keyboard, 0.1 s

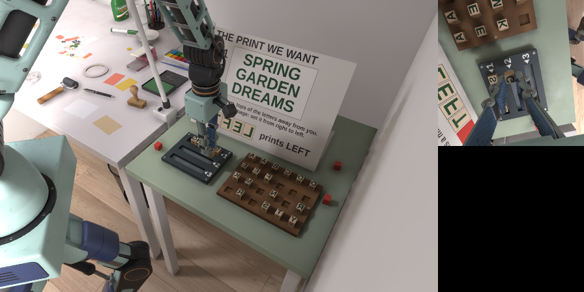R -31 596 591, 1 100 -1, -55 0 -83, 17. Base. Camera 673, 0 71 70, 100 1 0

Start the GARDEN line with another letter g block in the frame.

> a1 x17
